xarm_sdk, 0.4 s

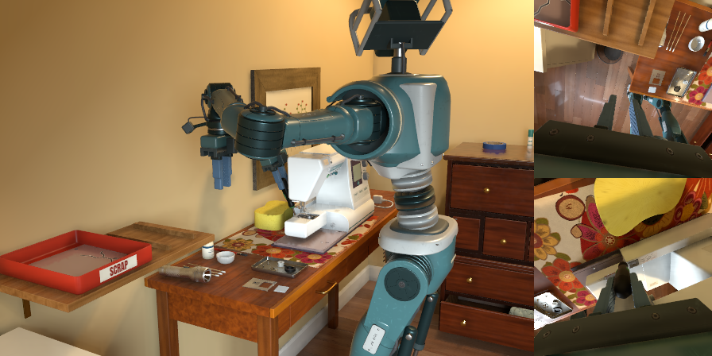R 519 -300 946, -29 -15 -94, -7 -98 18, 25. L 358 328 1095, 1 0 -100, 1 -100 0, 24. Base. Camera -365 1397 1382, 48 -85 -21, -87 -49 -2
right.set_servo_cartesian([519.2, -300.3, 946.1, 169.0, 16.0, -7.4])
right.set_gripper_position(195)
left.set_servo_cartesian([358.4, 327.9, 1095.1, 179.7, -0.3, 0.4])
left.set_gripper_position(188)
base.move(0.0, 0.0, 0.0)

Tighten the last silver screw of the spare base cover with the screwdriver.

right.set_servo_cartesian([518.1, -302.4, 944.5, 161.2, 1.6, -57.7])
right.set_gripper_position(2)
left.set_servo_cartesian([358.3, 327.5, 1095.0, 179.7, -0.3, 0.4])
left.set_gripper_position(191)
base.move(-0.2, -0.1, 0.0)
